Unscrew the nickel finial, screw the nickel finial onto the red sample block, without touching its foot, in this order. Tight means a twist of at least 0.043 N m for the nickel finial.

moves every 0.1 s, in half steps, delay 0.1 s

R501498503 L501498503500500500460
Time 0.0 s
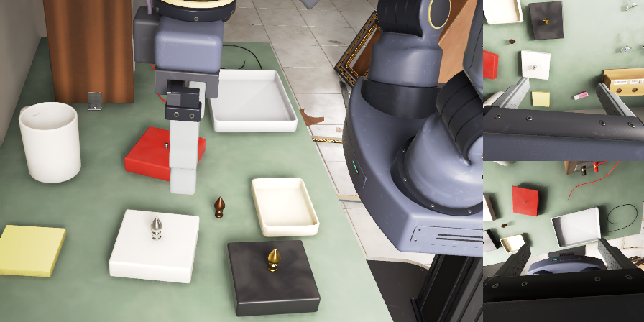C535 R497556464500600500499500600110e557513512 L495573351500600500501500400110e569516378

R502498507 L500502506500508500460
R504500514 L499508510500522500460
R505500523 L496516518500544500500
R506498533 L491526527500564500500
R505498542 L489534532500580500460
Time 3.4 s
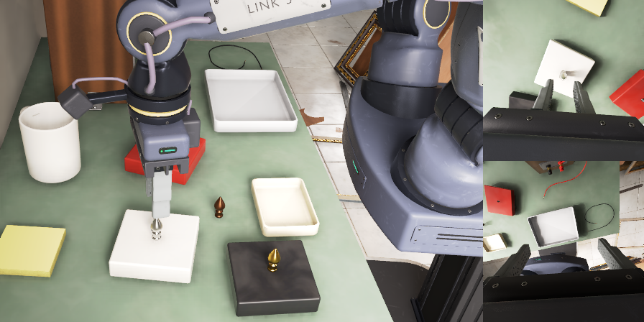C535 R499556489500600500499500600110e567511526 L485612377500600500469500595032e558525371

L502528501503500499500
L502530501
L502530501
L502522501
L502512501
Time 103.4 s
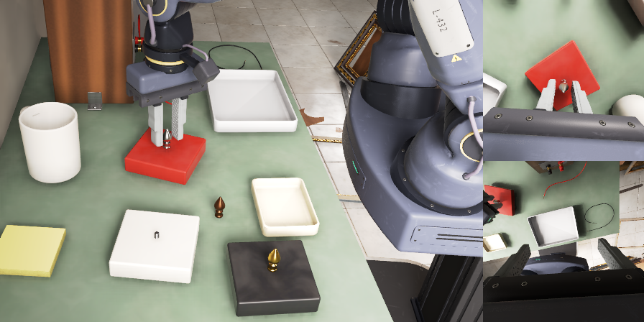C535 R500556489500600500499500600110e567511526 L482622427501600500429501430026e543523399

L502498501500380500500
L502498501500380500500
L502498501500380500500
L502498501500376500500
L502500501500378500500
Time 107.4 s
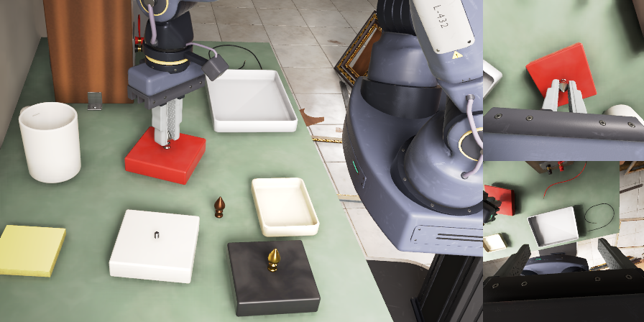C535 R500556489500600500499500600110e567511527 L482622427500600500425500434015e543523401

L502500501500620500500
L502500501500622500500
L502500501500622500500
L502500501500624500500
L502500501500620500500
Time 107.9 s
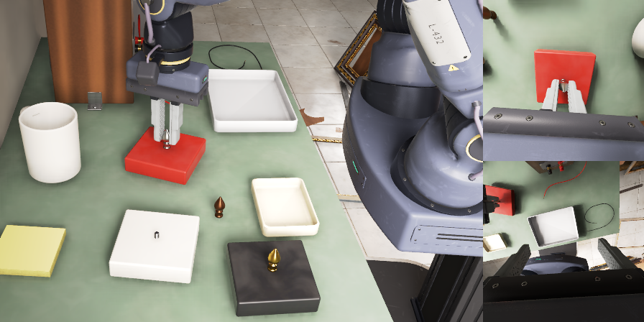C535 R500556489500600500499500600110e567511527 L482622427500600500407500538015e542526393

L502500501500618500500
L502500501500612500500
L502500501500598500500
L502500501500584500500
L502500501500568500500
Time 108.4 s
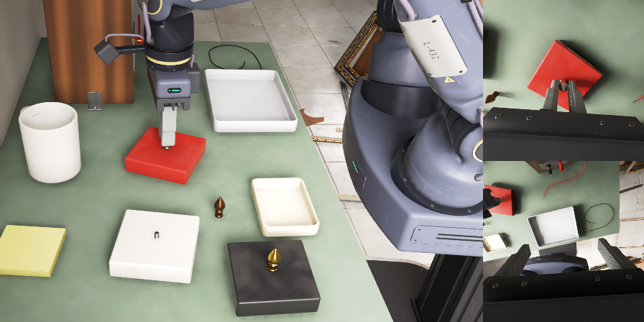C535 R500556489500600500499500600110e567511527 L482622427500600500481500598015e540530386

L502500501500552500500
L502500501500530500500
hold
hold
L502500501500500500517
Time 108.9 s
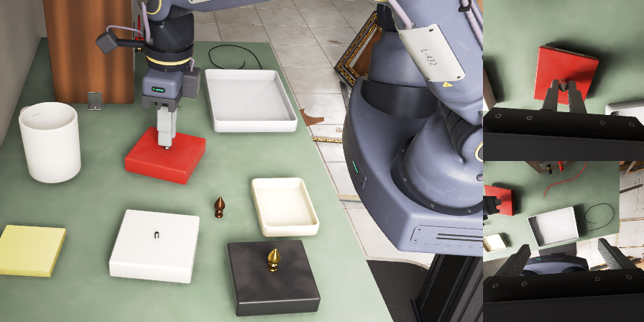C535 R500556489500600500499500600110e567511527 L482622427500600500512500599015e539531384

hold
hold
hold
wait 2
L502496501500500500528
L502482501
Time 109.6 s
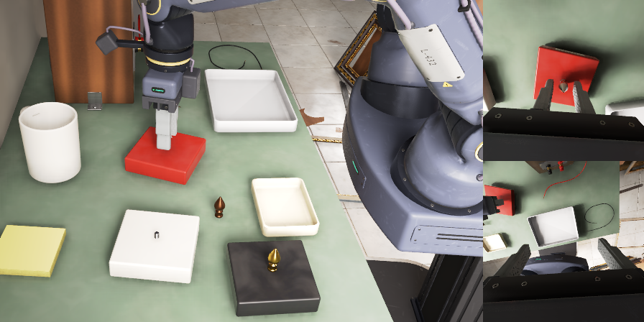C535 R500556489500600500499500600110e567511527 L482622427500600500512500599039e539531384

L502464501
L502440501
L502422501
L502416501
L503420499
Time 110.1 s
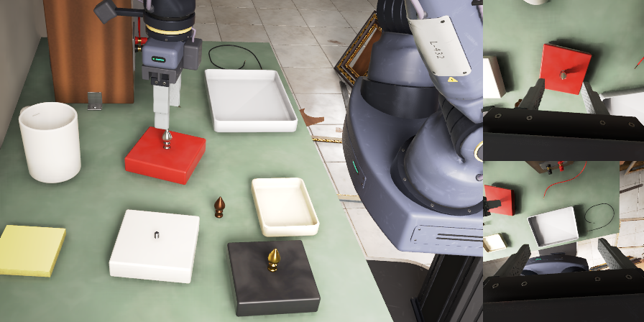C535 R500556489500600500499500600110e567511527 L482609427500600500512500599060e543528384

L502440501
L500462500
L500480500
hold
hold
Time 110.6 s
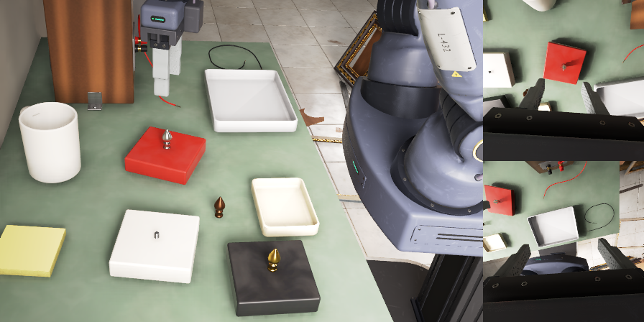C535 R500556489500600500499500600110e567511527 L482597427500600500512500599060e546525385

hold
hold
hold
L503500499
hold
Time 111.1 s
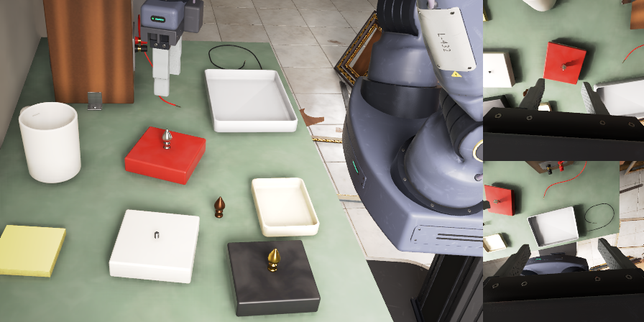C535 R500556489500600500499500600110e567511527 L482597427500600500512500599060e546525385

hold
hold
hold
hold
hold
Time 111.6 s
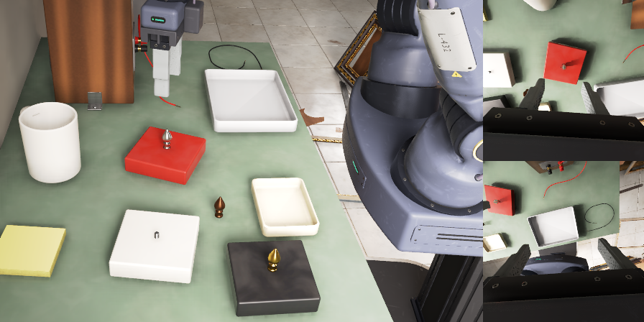C535 R500556489500600500499500600110e567511527 L482597427500600500512500599060e546525385

done
